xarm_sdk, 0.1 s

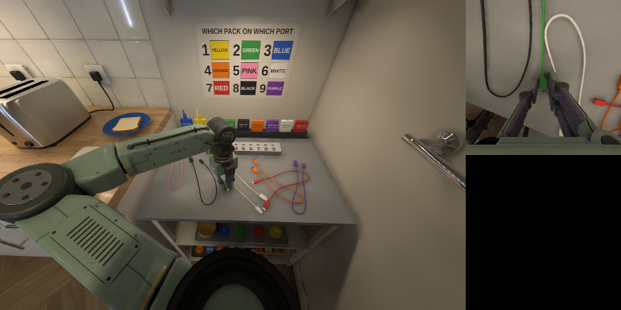R 590 31 20, -3 -3 -100, 54 -84 1, 18. Base. Head 1 45. Camera 237 1 529, 71 1 -70, 1 -100 0
arm.set_servo_cartesian([589.9, 31.4, 20.3, 179.6, 2.5, 32.9])
arm.set_gripper_position(130)
base.move(0.0, 0.0, 0.0)
head.move(0.6, 44.5)

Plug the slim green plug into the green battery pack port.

arm.set_servo_cartesian([598.8, 37.5, 17.3, 179.9, 2.6, 33.1])
arm.set_gripper_position(131)
base.move(0.1, 0.1, 0.0)
head.move(0.5, 44.5)
